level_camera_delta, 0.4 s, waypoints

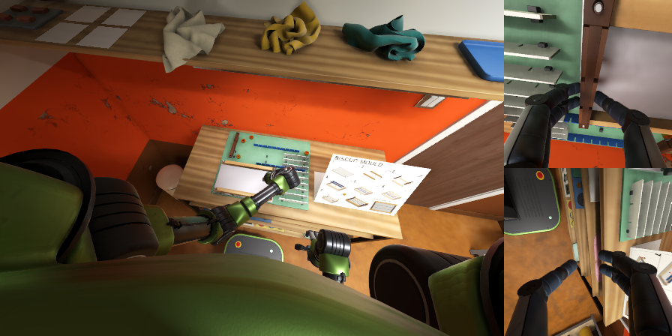R 245 784 51, 7 93 37, 16 -38 91, 31, tips 0 -25 145, 12 24 147, -12 24 147. L 114 871 367, 11 96 28, -98 6 18, 14, tips 0 15 145, 12 -17 146, -12 -17 146. Base. Camera 1743, 0 89 46, 100 0 0

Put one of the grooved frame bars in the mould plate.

R500500500500500500501t500500500i500500500m500500500 L499501503500500500486t500483493i500515494m500515494 B500500500
